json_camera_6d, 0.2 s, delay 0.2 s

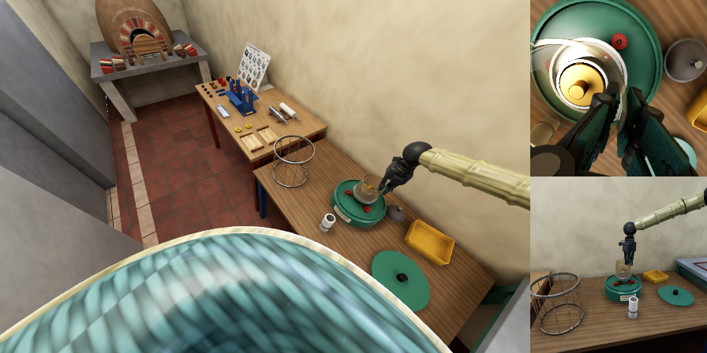R 557 55 830, 0 61 79, 85 42 -32, 9. Base. Camera 1624, 0 -61 -79
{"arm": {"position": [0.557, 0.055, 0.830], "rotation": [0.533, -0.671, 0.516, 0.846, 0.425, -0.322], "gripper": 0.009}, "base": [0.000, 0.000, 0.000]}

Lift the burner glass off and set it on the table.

{"arm": {"position": [0.557, 0.027, 0.792], "rotation": [0.533, -0.671, 0.515, 0.846, 0.424, -0.323], "gripper": 0.000}, "base": [0.000, 0.000, 0.000]}
